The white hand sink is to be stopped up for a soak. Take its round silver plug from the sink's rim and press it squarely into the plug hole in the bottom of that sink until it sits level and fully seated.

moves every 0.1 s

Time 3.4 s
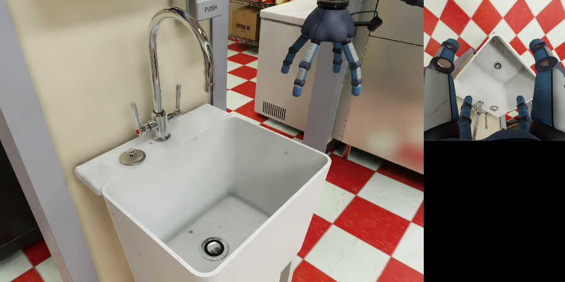C534 R557571418500600500430500429150t500414647i586500647m500586647r414500647e612527385

hold
R499503498t500504500i496500500m500496500r504500500
R497507494500501500500t500507500i493500500m500493500r507500500
R494515487500502501500t500510500i490500500m500490500r510500500
R491522480501503502500t500510500i490500500m500490500r510500500
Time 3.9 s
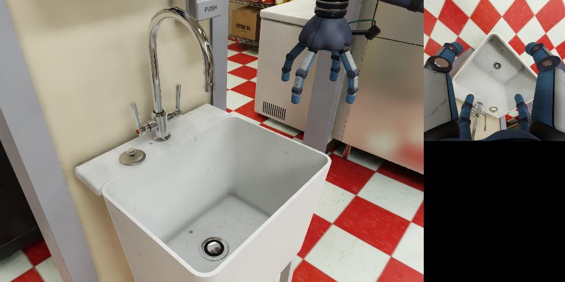C534 R555575414499600500429499430138t500423647i577500647m500577647r423500647e612528383

R489529472501504502500t500509500i489500500m500490500r511500500
R487534466500505501500t500507500i489500500m500489500r511500500
R486535463500505501500t500505500i489500500m500489500r511500500
R486535462500505501500t500505500i489500500m500489500r511500500
R486534461500505502500t500506500i489500500m500489500r511500500
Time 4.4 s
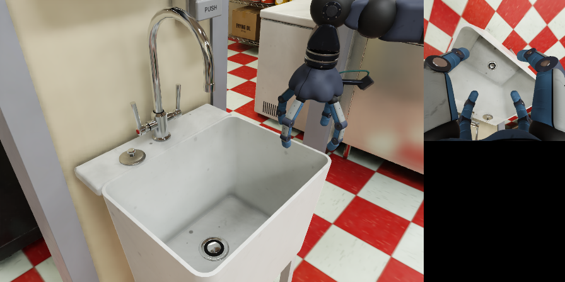C534 R547594395498600501422499437112t500433647i561500647m500561647r439500647e613530375

R486534461500505502500t500507500i489500500m500489500r511500500
R487532464500505501500t500508500i489500500m500489500r511500500
R487528468501504500500t500509500i489500500m500489500r511500500
R490520476502503500500t500509500i488500500m500488500r512500500
R494513485503502500500t500509500i488500500m500488500r512500500
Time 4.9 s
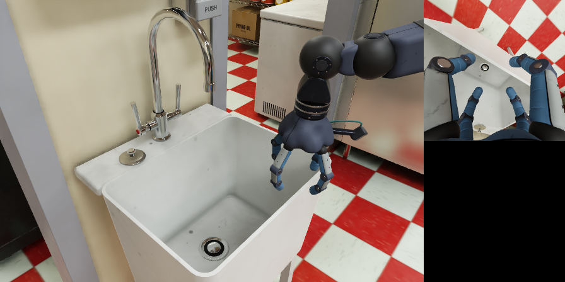C534 R541609379498600503418500443083t500446647i545500647m500545647r455500647e606528367

R498507493503501501500t500509500i488500500m500488500r512500500
R499502498t500509500i488500500m500488500r512500500
Rt500510500i488500500m500488500r512500500
R499499500t500511499i489500499m500488499r511500499
Rt500512499i494500499m500494499r506500499
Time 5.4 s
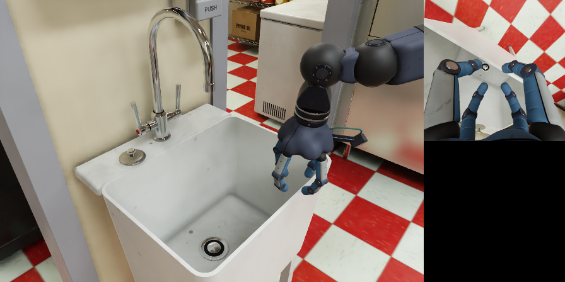C534 R541610378497600505418500443055t500459647i530500647m500530647r470500647e606527365

Rt500512500i495500500m500495500r505500500
Rt500511500m500498500
Rt500502499i494500498m500494498r506500498
Rt500510495i481500492m500481492r519500492
Rt500502500i501500500m500500501r499500500
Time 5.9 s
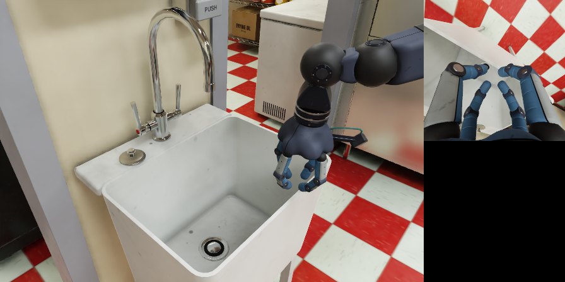C534 R541610378497600505418500443026t500475644i516500643m500517643r484500643e606528365

Rt500503500i497500499m500498499r503500499 B504503499
Rt500508498i492500496m500492496r508500496 B510507498
Rt500499501i506500502m500506501r494500502 B519513496
Rt500499502m500508503 B527519494
B534524493
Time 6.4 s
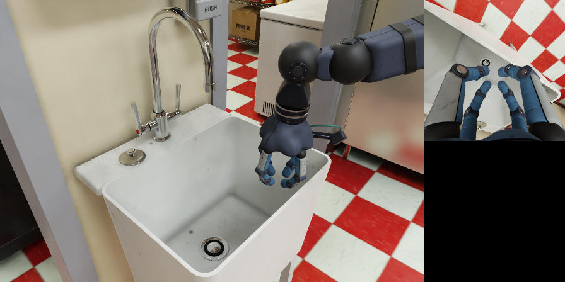C534 R530610381497600505417500445030t500476646i522500646m500522645r478500646e597528367

Rm500505502 B540528492
B545532490
B550535489
B553537489
B555538488
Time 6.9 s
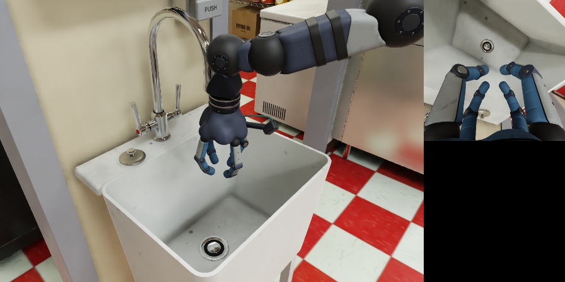C534 R499610391497600505415500448033t500475647i525500646m500525646r475500646e567528374

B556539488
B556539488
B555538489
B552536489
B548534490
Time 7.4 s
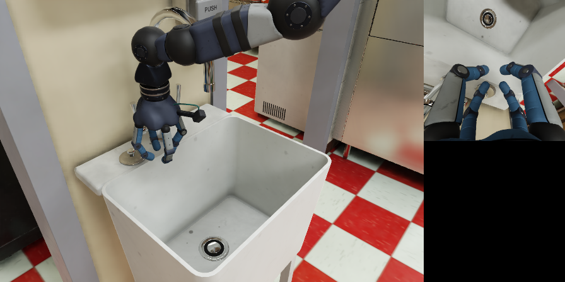C534 R465609404497600506413500452033t500475647i525500646m500525646r475500646e532528384

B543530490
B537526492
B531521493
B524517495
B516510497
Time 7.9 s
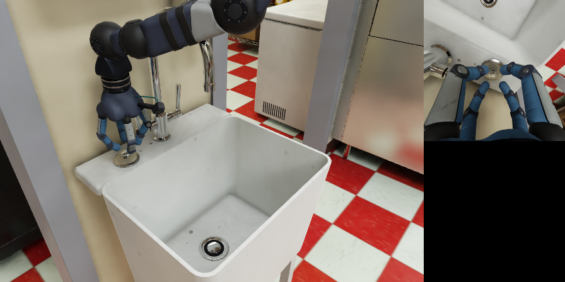C534 R445609412498600506411500454033t500475647i525500646m500525646r475500646e509527391

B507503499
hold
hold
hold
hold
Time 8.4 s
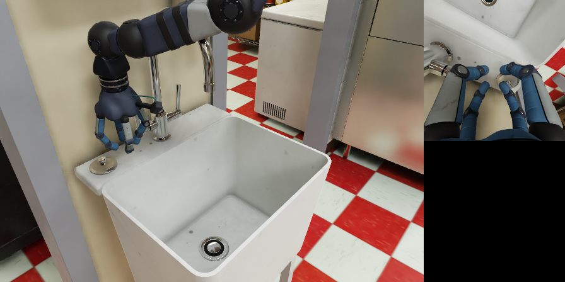C534 R445610413498600506411500454033t500475647i525500646m500525646r475500646e508528392

R498500499500501501500
R496499498500503503500
R492499496500506505500
R489499494500509507500
R485498493500511509500
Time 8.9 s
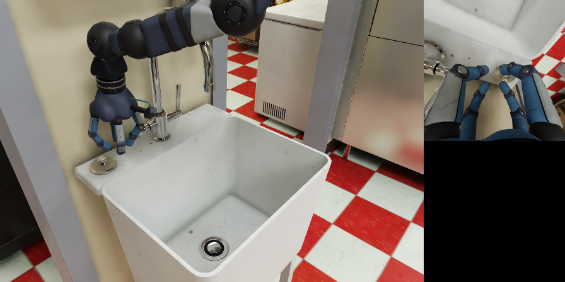C534 R441609411491599506408494462033t500475647i525500646m500525646r475500646e509528391

R484498492499512511500
R485498493498512510500
R488498494498510509500
R491499496499507507500
R495500497499504504500
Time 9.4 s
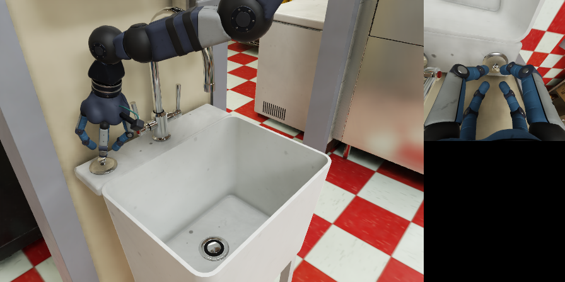C534 R434608408476597508404478480033t500475647i525500646m500525646r475500646e512530390

R496499499
hold
R500500500
hold
hold
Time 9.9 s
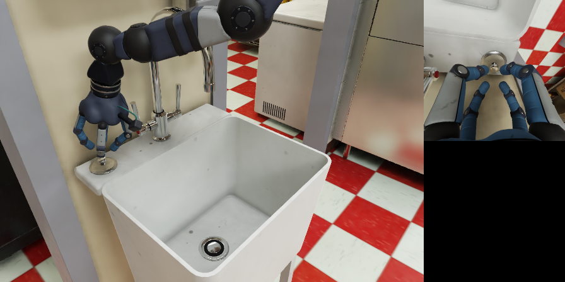C534 R433608408475597507404477482033t500475647i525500646m500525646r475500646e512530390

hold
R497504501499501500500
R494509501499502500500
R493515501
R496519501499501500500
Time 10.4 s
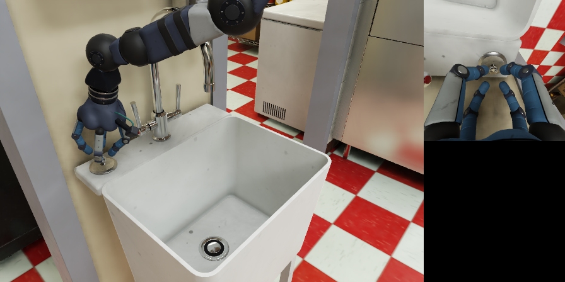C534 R431613408475597507404477484033t500475647i525500646m500525646r475500646e508528391

R498517501
R499512501
R500507500
hold
hold
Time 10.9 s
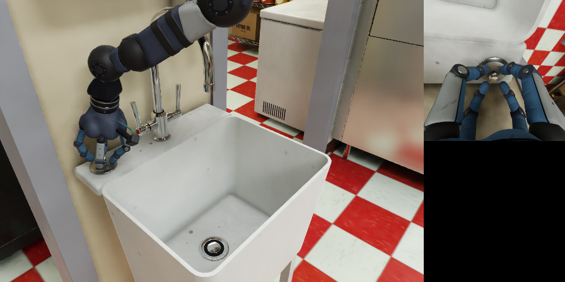C534 R431618408475597506404476484033t500475647i525500646m500525646r475500646e504525392

hold
Rt500502500i499500500m500499500r501500500
Rt500506500i495500500m500496500r505500500
hold
Rt500506500i495500500m500495500r505500500
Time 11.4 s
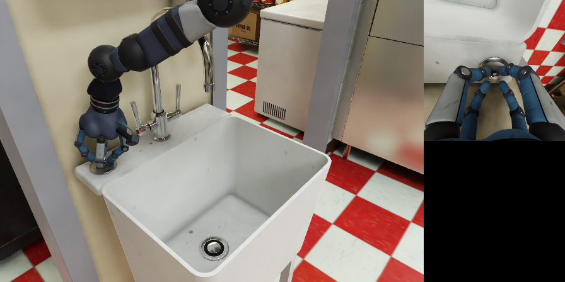C534 R431618408475597506404476484025t500480647i521500647m500522646r479500647e504525392

Rt500506500i495500500m500495500r505500500
Rt500506500i495500500m500495500r505500500
Rt500506500i495500500m500495500r505500500
Rt500500499i499500500m500500499r505500500
Rr503500500
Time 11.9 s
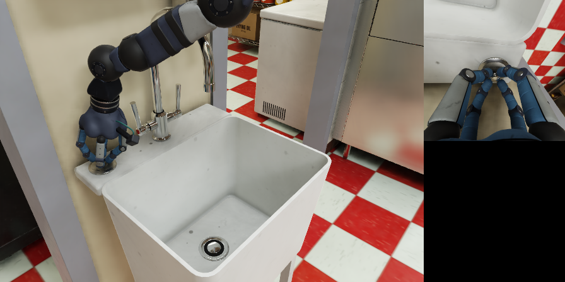C534 R431617408475597506404477484018t500484648i518500647m500519647r484500647e504525392

Rt500508496i492500496m500491496r507500496
Rt500514494i484500492m500484493r513500492
Rt500516493i479500489m500479490r518500489
R500499499
R501493499
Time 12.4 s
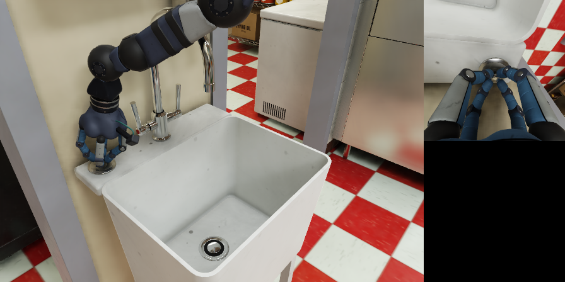C534 R431617408475597506404477484015t500486647i516501646m500518646r486500646e504525392

R506488497501500501500
R518486493502500502500i481498490
R532486488502501502500
R544493484502501503500
R551503484502501503500
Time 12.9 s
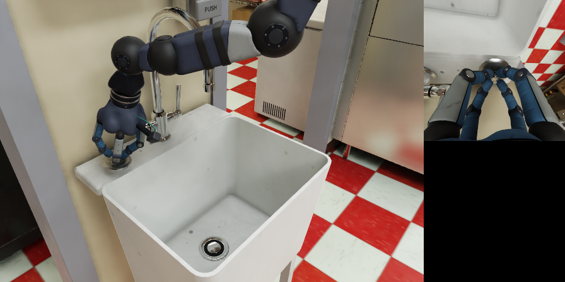C534 R445611403471595509405473484015t500486647i516501646m500517646r486500646e524536387

R554513486502501503500
R552518488503501502500
R551523492502501501500
R549526496501501501500m501480490r517502490
R548530501
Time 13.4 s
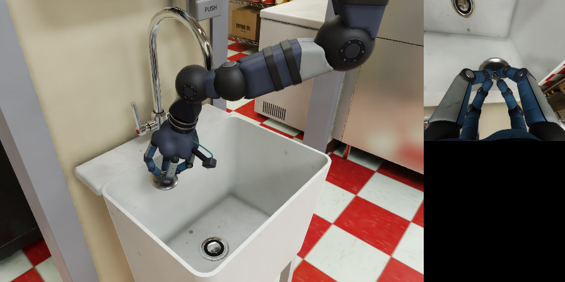C534 R473623398469594513406471485015t500486647i516501646m500517646r486500646e552541383

R545532504500500499500
R542534510499501498500
R539535513498501497500
R535533515497500497500i480498489m500481490r517501491
R528528516496500497500
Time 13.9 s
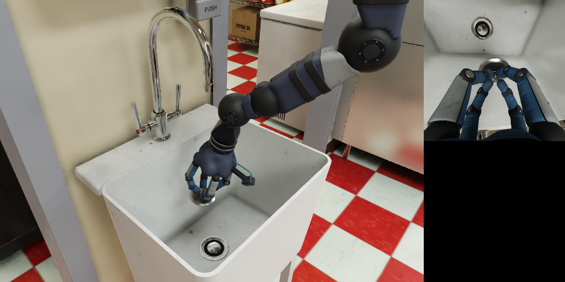C534 R494641404473596510404474487015t500486647i516500647m500517646r486500646e561540380

R519521513497500497500
R511513509498500498500
R505506505
hold
hold
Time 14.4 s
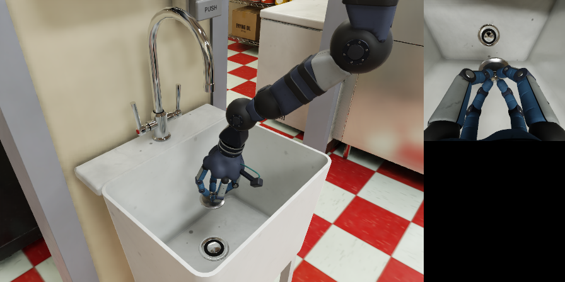C534 R499646407475597507404476488015t500486647i516500647m500517646r486500646e558540379

hold
R500501500
R500506500e501506500
R500512500e501513499
R500518500e501519499
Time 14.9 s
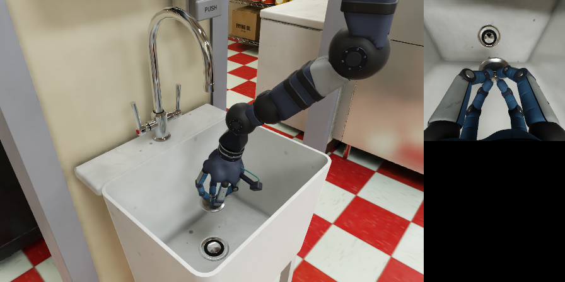C534 R499650407475597507404476488015t500486647i516500647m500517646r486500646e558543380

R500523500e499521500
R500527500e496522502
R500524500e497521501
R500521500e500520500
R500520500e501520500
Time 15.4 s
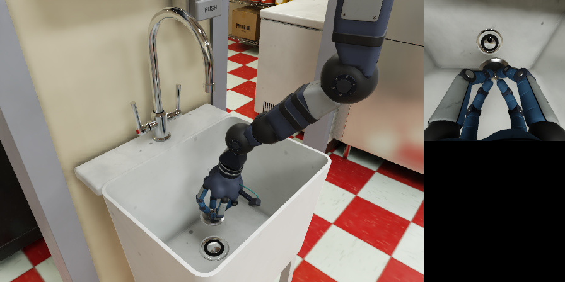C534 R499663407475597507404476488015t500486647i516500647m500517646r486500646e557554380

R500520500e500521500
R500520500e500521500
R500521500e500521500
R500520500e501521499
R500520500e501521499
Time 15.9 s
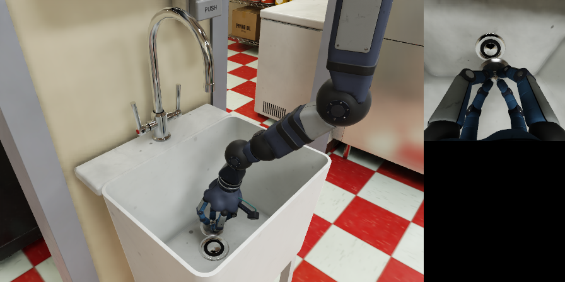C534 R499674407475597507404476488015t500486647i516500647m500517646r486500646e557566380

R500520499t501514493r517502491e501521499
R500521500e500521500
R500521500e500521500
R500517500e503521498
R500511500e505518497
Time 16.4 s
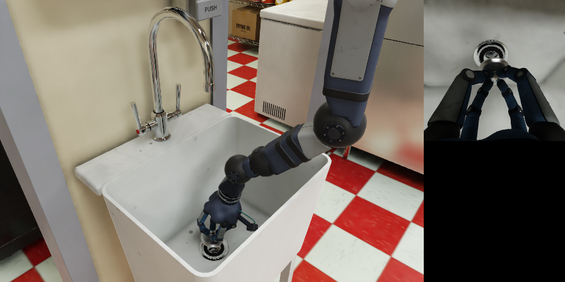C534 R499684407475597507404476488015t500486647i516500647m500518646r486500646e557577380

R500505500e503509498
Rt501514493m500481491
Rt501514493
Rt501514493
Rt501514492i479497488
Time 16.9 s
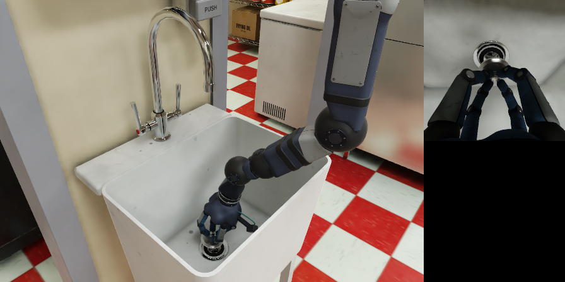C534 R499685407475597507404476488015t500486647i516500647m500518647r486500646e558579379

R500501500
R501504500
R502508501
R502513501
R501517501
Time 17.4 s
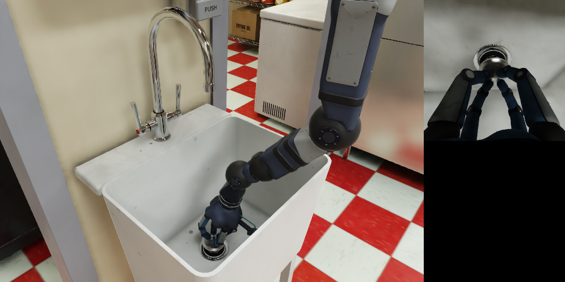C534 R499689408475597507404476488015t500486647i516500647m500518647r486501646e556580381

R501516500
R500513500
R501511500t501513493i479498488m500480490
R501509500
R502507500
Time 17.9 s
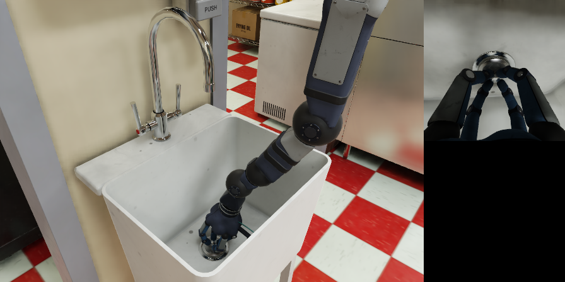C534 R499695408475597507404476488015t500487647i516501646m500518647r486501646e549580385

R504507499
hold
Rt500513493i481498490r517498490
hold
R503505498
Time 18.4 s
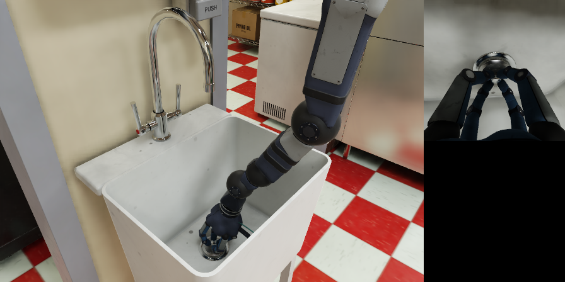C534 R500696408475596508404476487015t500488646i516502646m501519647r486502646e548580385

hold
Rt500510495i485498493m499483492r514499493
R502503499t500504498i494499497m500493497r506500497
R501501500t500499500i500500501m500500501r500500501
R500501500i501500500m500501500r499500500
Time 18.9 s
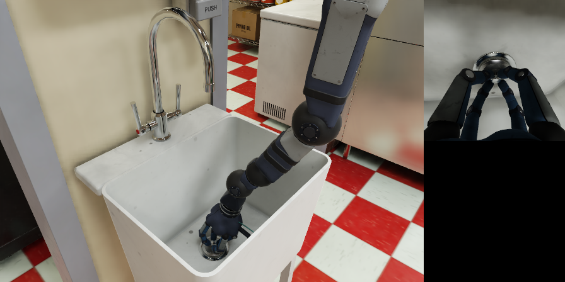C534 R500696408475597507404476487017t500487646i517503646m501520648r485502646e548580385

R500501500t500499500
Rt500499500i500500499m500500499r499500499
R500499500t500497500i502500499m500502499r498500499
R500495500t500491500i507499500m500505499r493499500
R500489500t500487500i511498500m499508499r490499500
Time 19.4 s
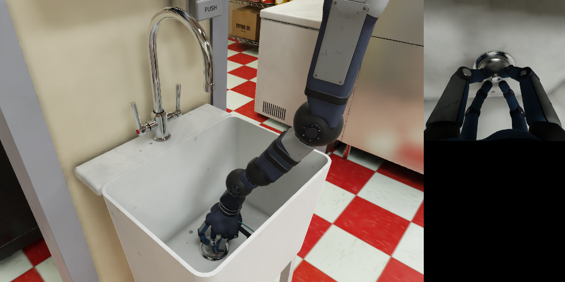C534 R500694408475597507404476488027t500481646i521502646m501524647r480502646e549580385

R500478500t500487501i512498501m499510500r487499501
R500466500t500488501i512498501m499511500r487499501
R500456499t500489500i512499500m500511500r487499501
R500450499501501500500t500489500i512499500m500511500r488499500
R499448500t500490500i511500500m500510500r489500500
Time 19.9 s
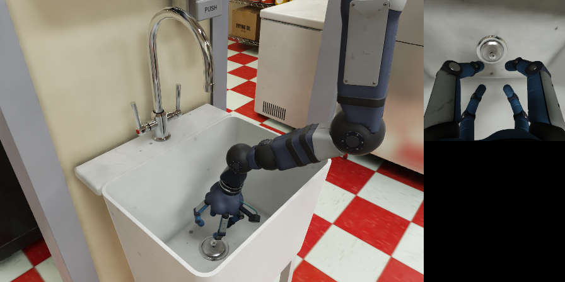C534 R500673408476597508403477488061t500462647i539500646m500539647r462500647e564579376

R499448500501500499500t500493500i507500500m500506500r493500500
R498453500502500499500i503500500
R498460499r499500500
R498471499
R498481500
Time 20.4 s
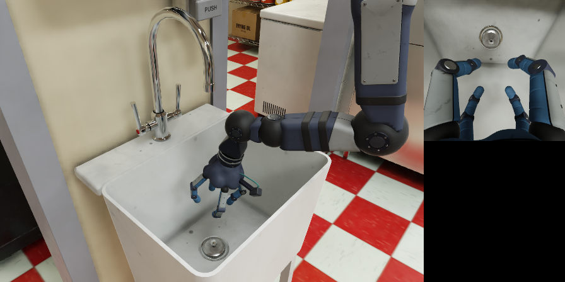C534 R499651407476597510403478488070t500457647i543500647m500543647r457500647e572577373

R499491500
hold
hold
R500500500
hold
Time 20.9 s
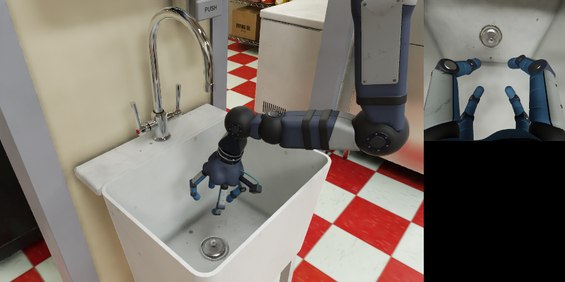C534 R499650407476597510403478488070t500457647i543500647m500543647r457500647e573577373

hold
hold
hold
hold
hold
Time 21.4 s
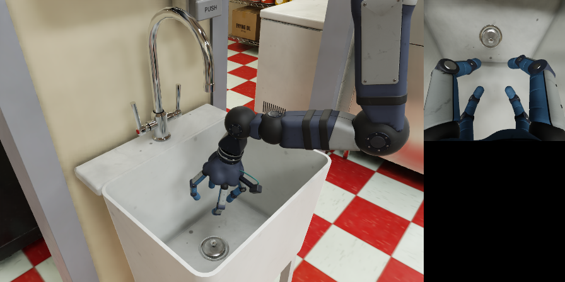C534 R499650407476597510403478488070t500457647i543500647m500543647r457500647e573577372

hold
hold
hold
hold
hold
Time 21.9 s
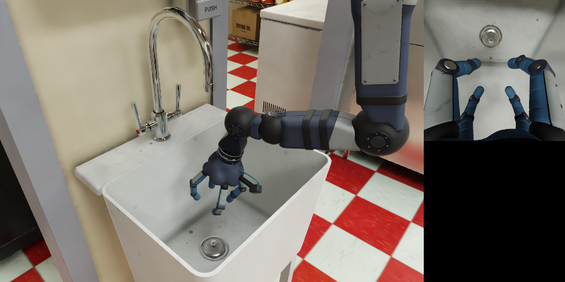C534 R499650407476597510403478488070t500457647i543500647m500543647r457500647e573577372

done
